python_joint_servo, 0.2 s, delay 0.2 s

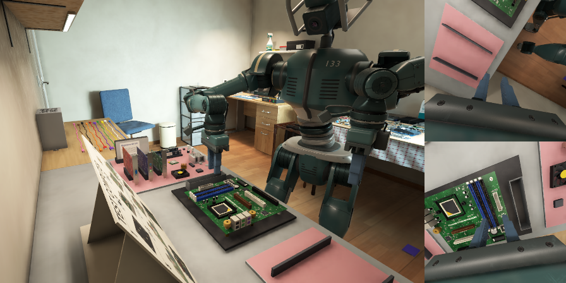R joints 62 41 -69 106 -109 97 83, 436 -168 112, 0 1 -100, -38 -92 -1, 32. L joints 121 52 -126 118 -78 73 -31, 397 228 196, -1 0 -100, -100 -1 1, 26. Torso joints 419. Base. Camera 1000 319 443, -71 -63 -31, -66 75 1
right.servo_j([1.089, 0.716, -1.203, 1.858, -1.903, 1.698, 1.445])
right.gripper.move(0.032)
left.servo_j([2.115, 0.905, -2.194, 2.061, -1.353, 1.271, -0.539])
left.gripper.move(0.026)
torso.move(0.419)
base.move(0.000, 0.000, 0.000)

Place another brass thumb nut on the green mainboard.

right.servo_j([1.016, 1.035, -1.168, 1.970, -1.849, 1.599, 1.073])
left.servo_j([2.115, 0.904, -2.194, 2.061, -1.354, 1.272, -0.538])
